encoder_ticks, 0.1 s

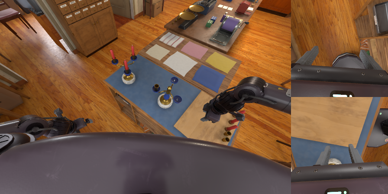R joints 103 78 -127 126 -66 -15 68, 343 -316 964, 7 -1 -100, -91 40 -7, 48. L joints 48 107 -103 137 -25 -40 -47, 233 393 922, 25 18 -95, 57 -82 -1, 110. Torso joints 845. Base. Camera 119 5 1538, 48 4 -87, 8 -100 0
3221,2938,604,3486,1295,1872,2824,48,2589,3271,876,3610,1760,1595,1509,110,845,0,0,2048

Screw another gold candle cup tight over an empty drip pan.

3203,3054,586,3449,1307,1861,2513,48,2590,3270,877,3609,1757,1595,1511,110,845,0,0,2048
